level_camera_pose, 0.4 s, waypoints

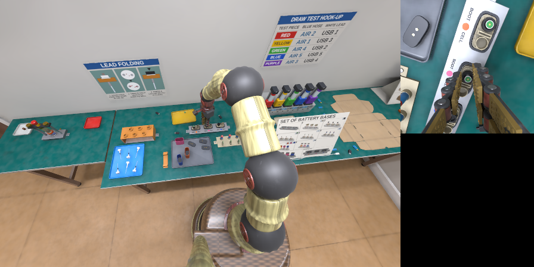R 42 861 588, 0 100 0, -49 0 87, 18. Base. Camera 930, 0 86 51, 100 0 0
R510715397500600500451500587018 B500500500

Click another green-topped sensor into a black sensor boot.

R510715397500600500451500587000
